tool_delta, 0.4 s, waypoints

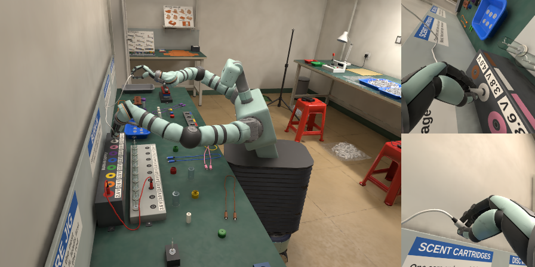R -343 394 1452, -89 39 -23, -44 -84 31, 7, tips 13 29 104, 20 48 105, 5 49 105. L -377 602 1136, -36 93 -11, 40 5 -91, 4, tips 12 -32 104, 20 -49 105, 6 -47 105. Base. Camera 747, 2 45 89, 100 -5 0

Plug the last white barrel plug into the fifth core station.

R499500501500500500493t502515495i499492497m500494497 L500500506499505500496t503485495i499507497m499506497 B500500500
